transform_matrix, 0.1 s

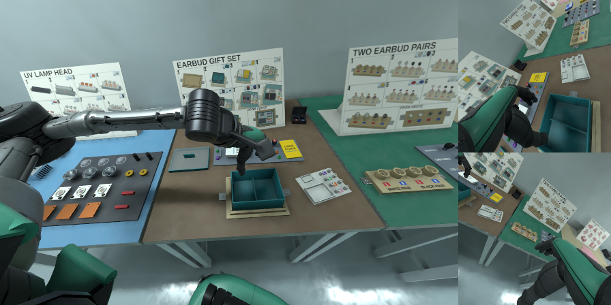R 302 -422 235, 0 0 -100, 98 21 0, 96, tips 15 -12 123, 21 106 124, 4 106 125, -13 107 122, -28 104 102. L 432 95 103, 0 -2 -100, -93 37 -1, 65, tips 15 -7 125, 24 -87 126, 6 -87 125, -10 -40 66, -21 -39 60. Base. Camera 170 32 425, 62 30 -72, 36 -93 -8
right matrix: -0.213 0.977 0.000 0.302 0.977 0.213 0.000 -0.422 0.000 0.000 -1.000 0.235; gripper: 0.096; thumb: 0.015 -0.012 0.123; index: 0.021 0.106 0.124; middle: 0.004 0.106 0.125; ring: -0.013 0.107 0.122; little: -0.028 0.104 0.102
left matrix: -0.365 -0.931 0.004 0.432 -0.931 0.365 -0.022 0.095 0.019 -0.012 -1.000 0.103; gripper: 0.065; thumb: 0.015 -0.007 0.125; index: 0.024 -0.087 0.126; middle: 0.006 -0.087 0.125; ring: -0.010 -0.040 0.066; little: -0.021 -0.039 0.060
base: 0.000 0.000 0.000

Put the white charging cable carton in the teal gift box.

left matrix: -0.512 -0.859 0.000 0.441 -0.859 0.512 -0.021 0.101 0.018 -0.011 -1.000 0.103; ring: -0.011 -0.040 0.066
